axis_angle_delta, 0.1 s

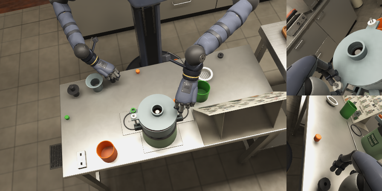R 239 -318 53, 0 0 -100, 62 79 0, 44, tips 15 17 124, 24 76 125, 6 76 125, -10 40 66, -21 39 59. L 620 -83 256, 2 -1 -100, -79 62 -2, 13, tips 15 -32 124, 24 -61 125, 6 -60 125, -10 -43 56, -22 -42 51. Base. Camera 1023 -286 1178, -47 7 -88, 32 94 -9

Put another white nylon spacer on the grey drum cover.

right position: 0.1 0.0 -2.1; rotation: 0.43 0.91 0.00 0.7; gripper: 4.4; thumb: 0.0 0.0 0.0; ring: 0.0 0.0 0.0; little: 0.1 0.1 0.0
left position: 0.0 0.0 -0.1; gripper: 1.5; thumb: 0.0 0.2 0.0; index: 0.0 -0.1 0.0; middle: 0.0 -0.2 0.0; ring: 0.0 0.0 0.0; little: 0.0 0.0 0.0
base: 0.0 0.0 0.0
